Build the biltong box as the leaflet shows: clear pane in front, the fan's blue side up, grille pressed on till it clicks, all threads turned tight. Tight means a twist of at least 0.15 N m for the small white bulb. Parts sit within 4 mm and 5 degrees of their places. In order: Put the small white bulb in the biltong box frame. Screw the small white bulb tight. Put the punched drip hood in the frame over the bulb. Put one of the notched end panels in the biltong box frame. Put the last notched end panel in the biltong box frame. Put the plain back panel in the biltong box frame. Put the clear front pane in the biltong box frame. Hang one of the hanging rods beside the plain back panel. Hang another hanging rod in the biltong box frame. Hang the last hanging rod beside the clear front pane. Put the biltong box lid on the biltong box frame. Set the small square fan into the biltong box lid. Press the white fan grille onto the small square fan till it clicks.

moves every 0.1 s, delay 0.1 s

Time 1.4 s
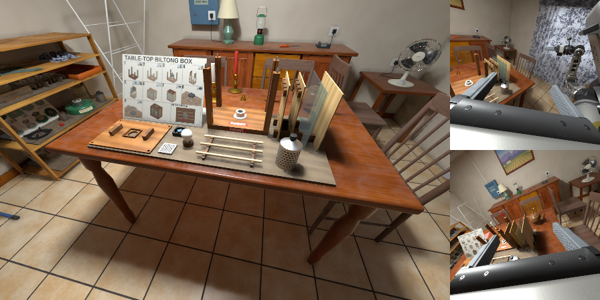C541 R616502316501523597598520494110e629558244 L486495292587519546546504411110e383530273

hold
R500498500 L500498500
R500493500e500493500 L500493500e500493500
R500486500e500487500 L500487500e499486499
R500480500e500481500 L500481500e500481500
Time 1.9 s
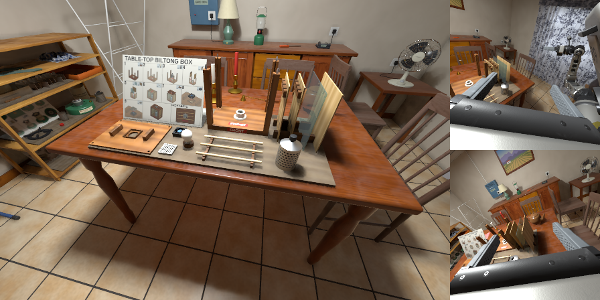C541 R616502316501523597598520494110e629557244 L486494292587519546546504411110e383530273

R500476500e501476499 L500476500e502477503
R500473500e502472499 L500472500e502475504
R500476500e501475499 L500475500e501476502
R500478500e500478500 L500478500e500478500
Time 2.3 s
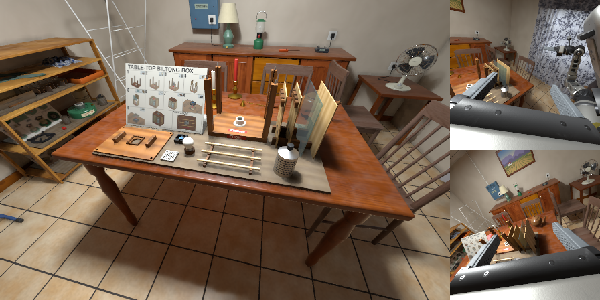C541 R616500316501523597598520494110e630557244 L486493292587519546546504411110e384530274

R500479500e500479500 L500479500e500479500
R500481500e500481500 L500481500e499480499
R500481500e500481500 L500481500e500481499
R500482500e499482501 L500482500e499482499
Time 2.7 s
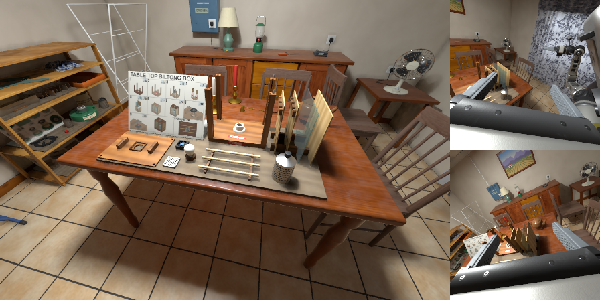C541 R616500316501523597598520494110e630556243 L486493292587519546546504411110e384529274

R500480500e500480500 L500480500e500480500
R500480500e500481500 L500481500e500480500
R500480500e500480500 L500480500e500480500
R500480500e500481500 L500480500e500480500
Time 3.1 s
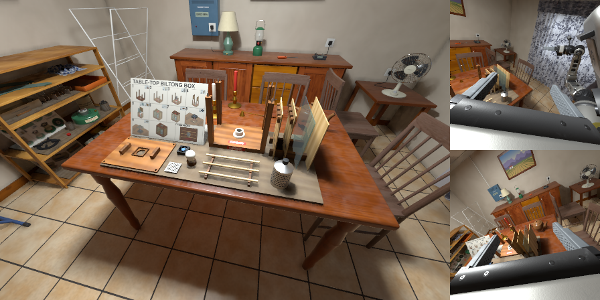C541 R616500316501523597598520494110e630556243 L486493292587519546546504411110e384529274

R500483500e498484501 L500483500e498482498
R500490500e497491502 L500490500e497487495
hold
hold
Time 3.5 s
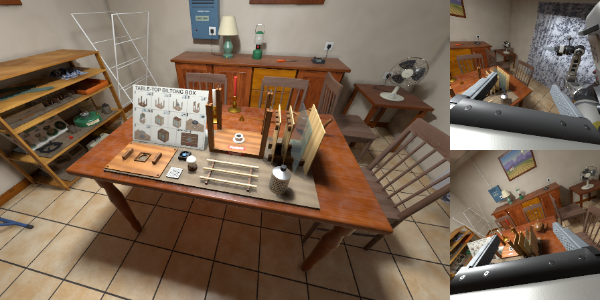C541 R616502316501523597598520494110e629558244 L486495292587519546546504411110e383530273

hold
hold
hold
R483510511497496499500 L489505511495494502500
R466520522494492498500 L477511521490488505500
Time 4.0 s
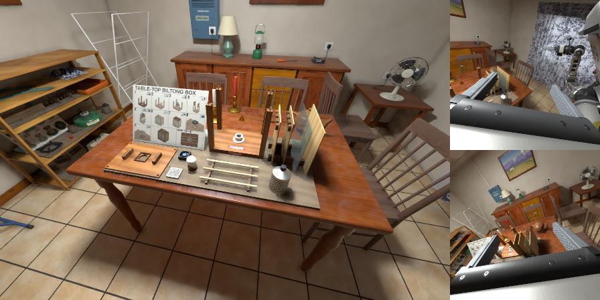C541 R616502316501523597598520494110e629558244 L486495292587519546546504411110e383530273

R458524526493490497500 L473514524489486506500
R458523524493490498500 L476515522489486505500
R458523522492489498500 L480516519489485505500
R456523519492489499500 L482517517489485505500
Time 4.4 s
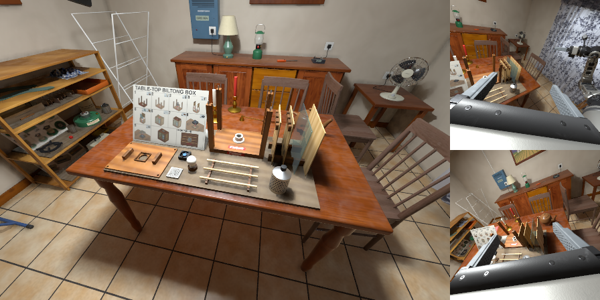C541 R598513327488534593598516507110e631551242 L475501303573535559564493424110e380529268

R456527512493489499500 L485518515490485505500
R456530506494490499500 L486519513490485505500
R457532501495490499500e500493505 L486521511490485504500
R458533499494490499500e496510519 L485523511490485504500
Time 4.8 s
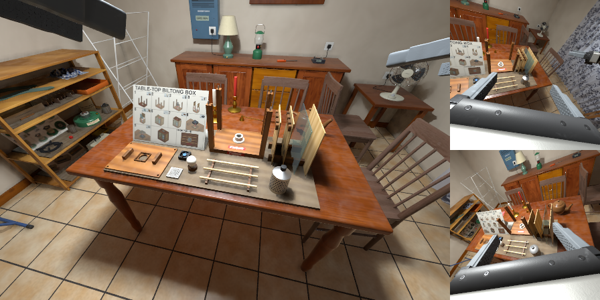C541 R581523332477543587597516518110e633543241 L469508308558547566578488439110e381527269

R456532499493490497500e490521536 L483525511490485505500
R455529501492490494500 L482526512490485505500
R455528504490491492500 L481527512490485505500
R455527506489492490500 L480529511489485505500
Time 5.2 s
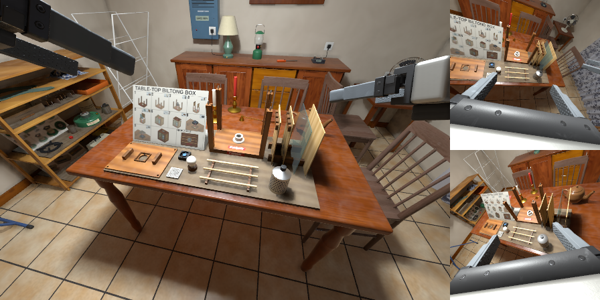C541 R562537331467553578594513530110e629550254 L462519313539561569591486460110e382527270

R456528509489492489500 L480531511489485505500
R458529510489492489500 L479533511490485505500
R460530511489492489500 L479536510490485505500
R464528510490493490500 L478538510489485504500
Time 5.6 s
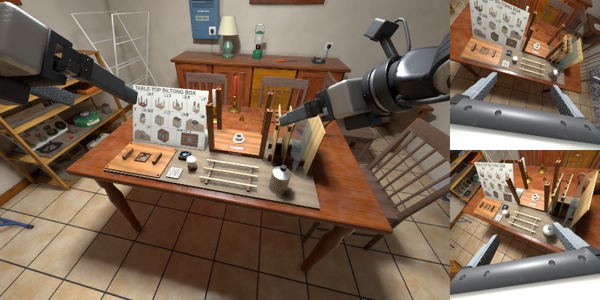C541 R543550335468570564591505540110e615554278 L453533318519574565598489484110e382529271

R478517506493496494500 L477539510489485504500
R492506502 L476540510490485505500
L476540509490485505500
L476538508491486504500
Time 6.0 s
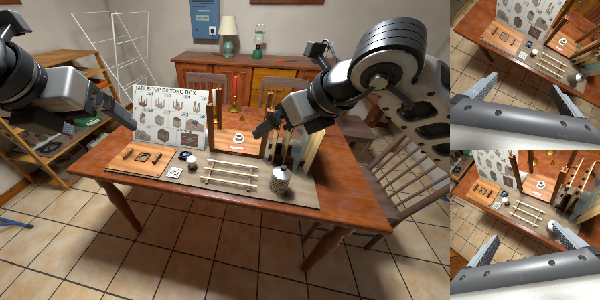C541 R533558338472579554589500546110e605554288 L442552323498585553599496511110e381535270

L484524505494491503500
hold
L501500500
hold
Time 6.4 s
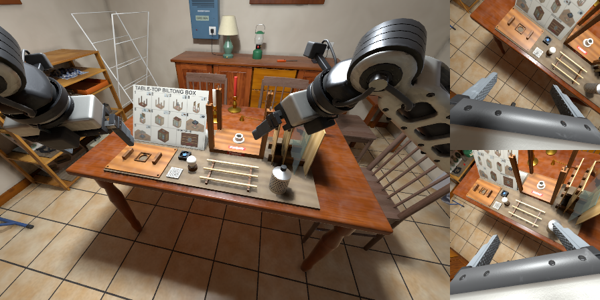C541 R533558338472579555589500546110e605554288 L437560325490588546598500522110e381536270

L500500500 B500500501
B504500507
B511500520
B519501535
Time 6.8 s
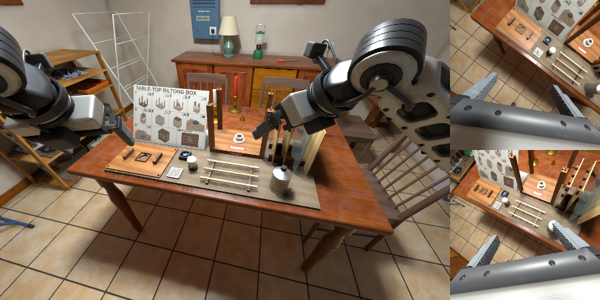C541 R533557338471579555589500546110e605554288 L437560325490588546598500522110e381536270

L499501501 B526501548
R498500501500499499500 L498501500 B531502558
B535502566
R499500500500500500500 B538502572
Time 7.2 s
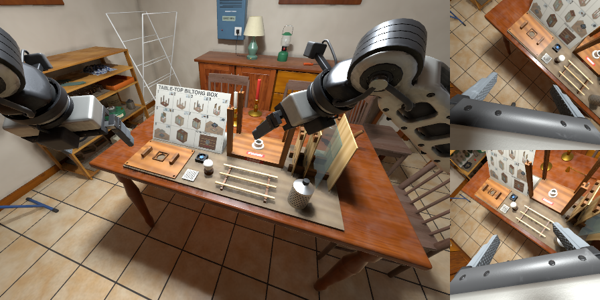C541 R533557338472579554588500547110e603554293 L436560324490588546598500522110e380536268

B539502574
B539503572
B536503568
B532502561
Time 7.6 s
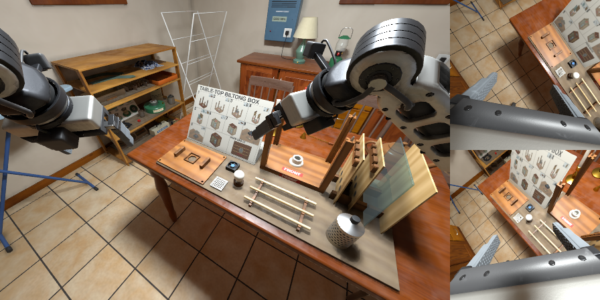C541 R533558338472579554589500546110e603554292 L436560324490588546598500522110e380536268

B527501551
B521501539
B513501526
R501499499 B506500511
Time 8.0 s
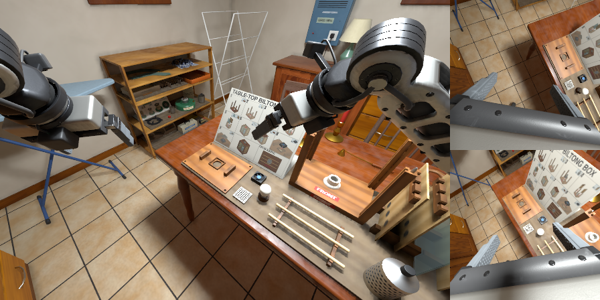C541 R533558338472579554589500546110e605554289 L437560324490588546598500522110e381536269

L501499499 B502500497
L502499500 B503500486
B506500477
R501501501 B510499467
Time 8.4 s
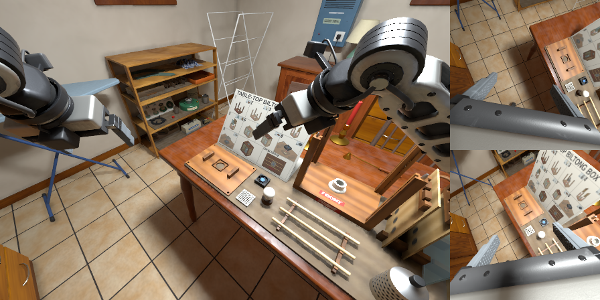C541 R533557338472579555589500546110e606554287 L437560325490588546598500522110e382536272

L501500501 B513499458
B515499450
B517499442
R500500500 B518499435
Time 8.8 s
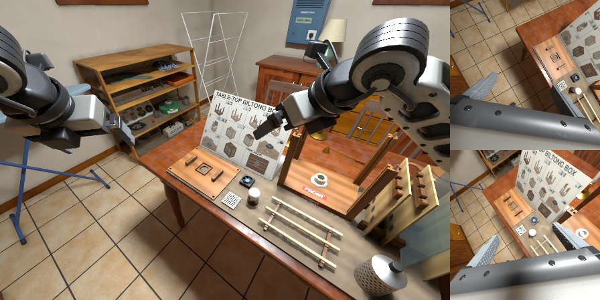C541 R534557338472579555589500546110e607554286 L437560325490588546598500522110e383536274

L501500501 B520499430
B521499426
B522498422
R501500500500501500500 B523498420
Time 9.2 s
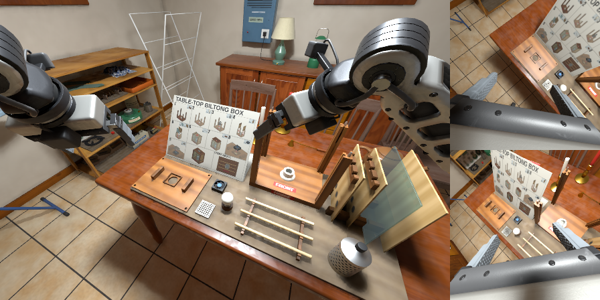C541 R534557338472579555589500546110e608554285 L437560325490588546598500522110e383536275

B523498419
B523499420
B522499422
B521499426
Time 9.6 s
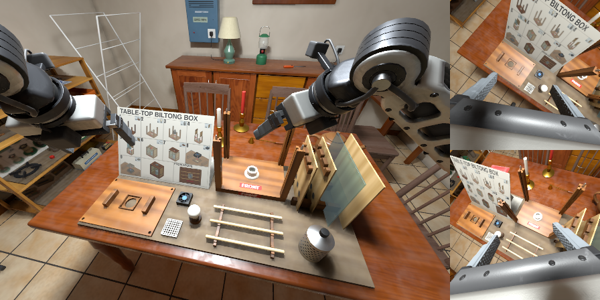C541 R534557338472579555589500546110e606554287 L437560325490588546598500522110e382536270

B520498430
B519498435
R499500500 B517499442
L500500499 B514500450
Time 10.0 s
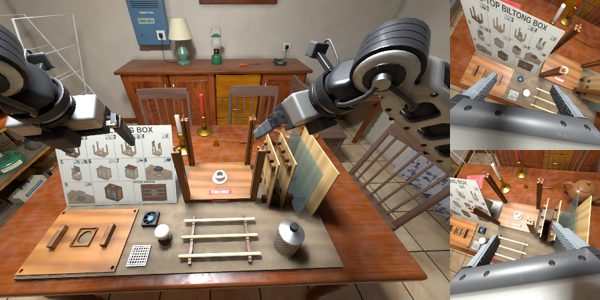C541 R534557338472579555589500546110e606554287 L437560325490588546598500522110e382536270

B511500458
B509500467
R500500500 B507500477
R499500500500499500500 L499500500 B504500487
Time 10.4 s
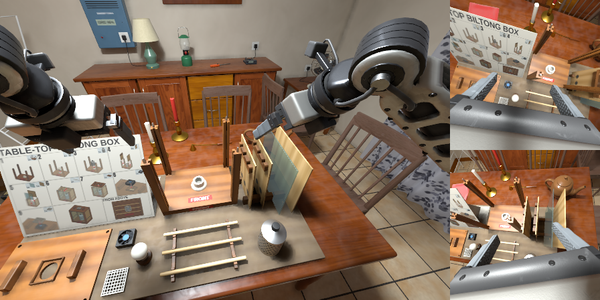C541 R534557338472579555589500546110e605554287 L437560325490588546598500522110e382536270

R498500500 L498500499
hold
hold
hold
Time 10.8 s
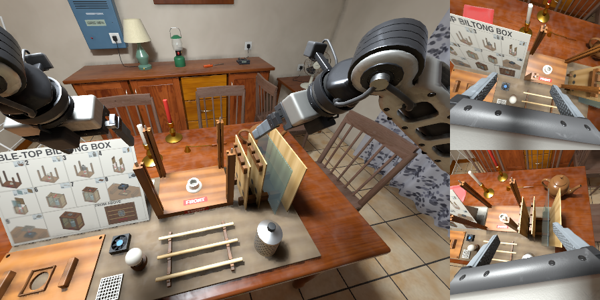C541 R533557338471579555588500547110e605554288 L437560325490588546598500522110e381536270

L500520492496494498500
L500540484493488496500
L500547481492486495500
L500546480492486495460
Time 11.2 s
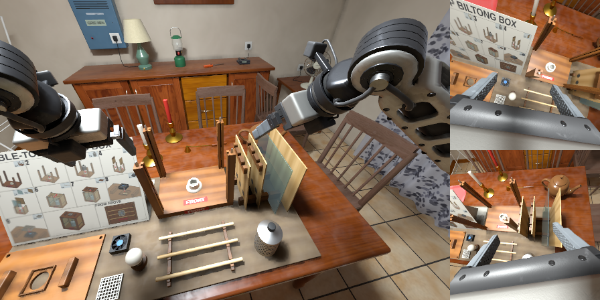C541 R533557338471579555589500547110e605554288 L437569321489591540595499530110e381538269

L500546479492485495500
L501546478492485495500
L502545477492486494500
L502545477492486494500
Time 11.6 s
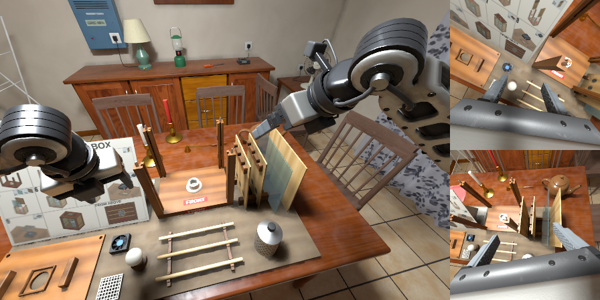C541 R533557338471579555589500547110e605554288 L437589312488596526586497551070e380543265

L502545477492485495500
L502544477493485495500
L503544479493486494500
L502544482493486494500
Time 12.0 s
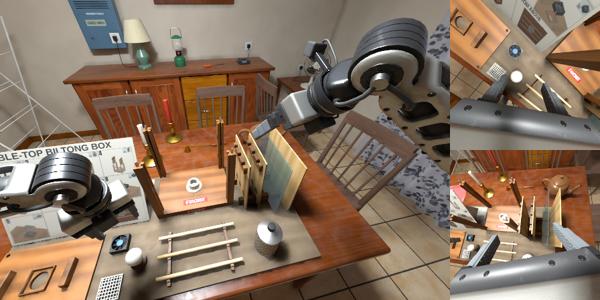C541 R533557338471579555589500547110e605554287 L438611301493599512570497571070e379549260

L502544487492486494500e502509500
L502540491493486495500
L501524496496491497500
L501508498
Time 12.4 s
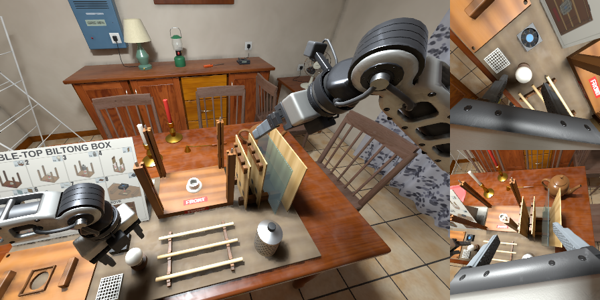C541 R533557338471579555589500546110e605554287 L439629296499600500554500584070e380553260

hold
hold
hold
Le500494504
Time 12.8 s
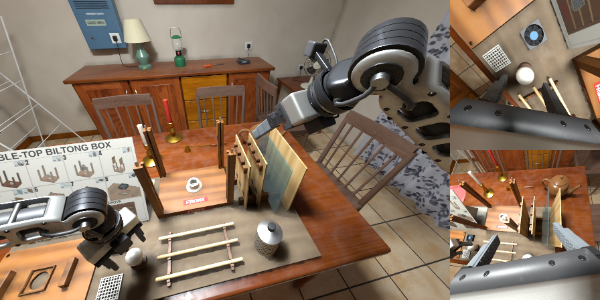C541 R533557338471579555589500546110e605554288 L439629296500600500554500584070e380553261

Le500491506
Le500489507
Le500489507
Le500489507
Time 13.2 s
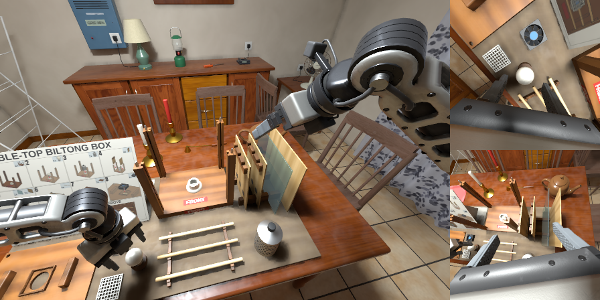C541 R533557338471579555589500547110e605554288 L439630296500600500554500584070e380550263

Le501489508
Le501487509
Le501486509
Le502489508
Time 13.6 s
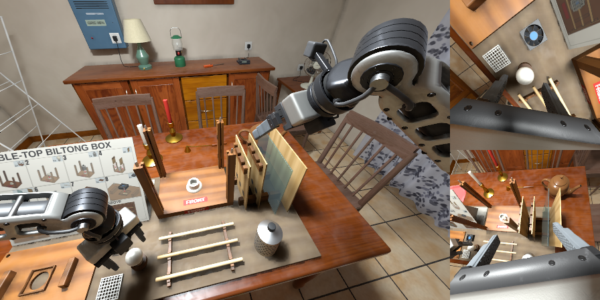C541 R533557338471579555589500546110e605554288 L439629296500600500554500584070e380545266

Le504488510
Le503486510
Le504484511
Le505486511
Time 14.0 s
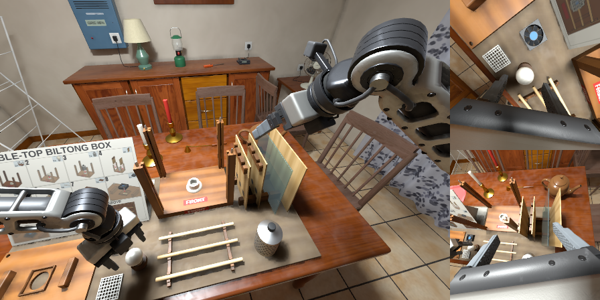C541 R533557338471579555589500546110e605554288 L439629296500600500554500584070e382538271

Le505485512
hold
hold
Le500499501
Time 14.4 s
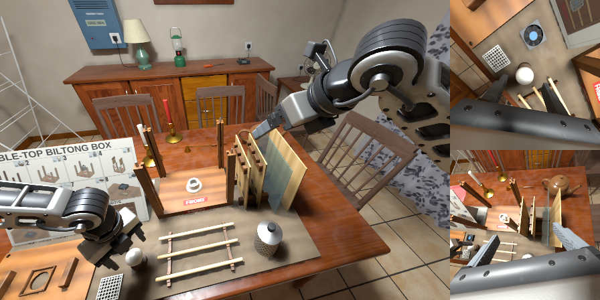C541 R533558338471579555589500546110e605554287 L439630296500600500554500584070e384534274

hold
hold
L500515500e502509503
L499528500e504520505
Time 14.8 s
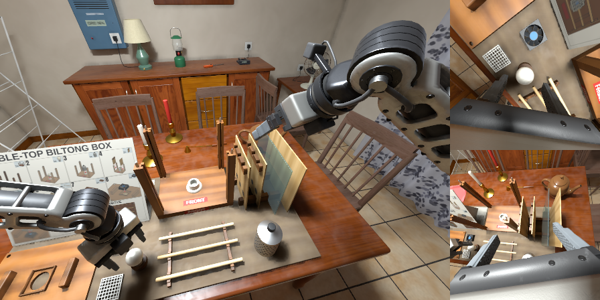C541 R533558338471579555589500547110e605555287 L439630296500600500554500584070e384534275

L500530500500501499500e502522502
L500523500e502517501
L500513500e502510501
L500504500e501504500
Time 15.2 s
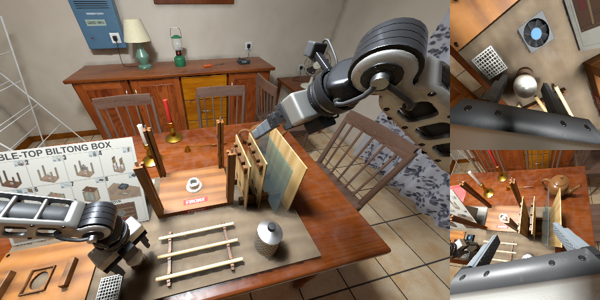C541 R533557338471579555589500546110e605554288 L439641296501600500554500584070e385541276

hold
L500500500500500500497
hold
L500500500500500500497
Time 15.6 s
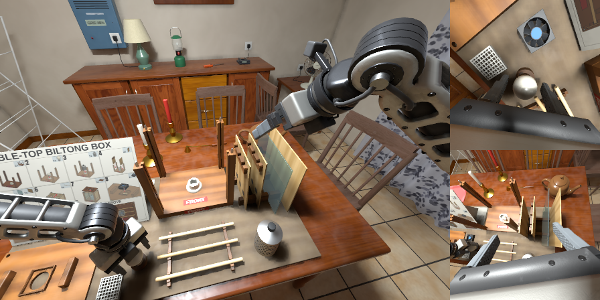C541 R533557338471579555589500547110e605554288 L439642296501600500554500584067e385543276

hold
L500500500500500500497
hold
L500500500500500500497
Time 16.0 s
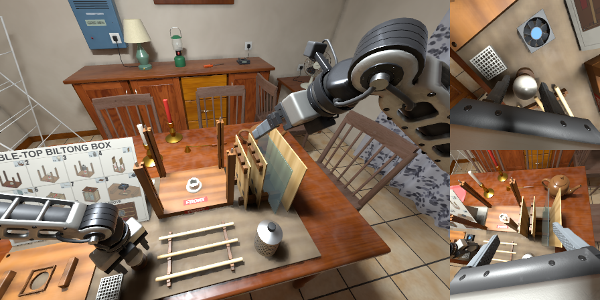C541 R533557338471579555589500547110e605554288 L439642296501600500554500584061e385542276

hold
L500500500500500500497
hold
L500500500500500500497
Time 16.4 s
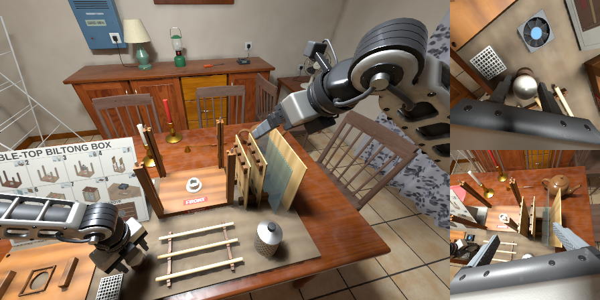C541 R533557338471579555589500546110e605554288 L439642296501600500554500584055e385542276

hold
L500500500500500500497
hold
L500500500500500500497
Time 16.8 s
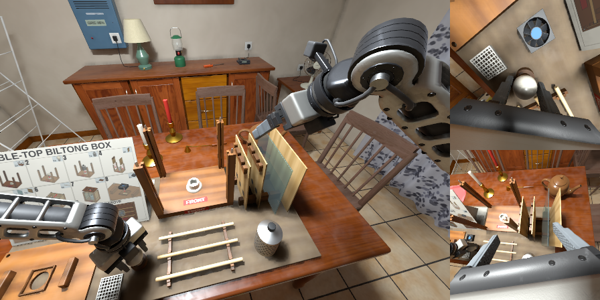C541 R533557338471579555589500546110e605554288 L439642296501600500554500584049e385542276

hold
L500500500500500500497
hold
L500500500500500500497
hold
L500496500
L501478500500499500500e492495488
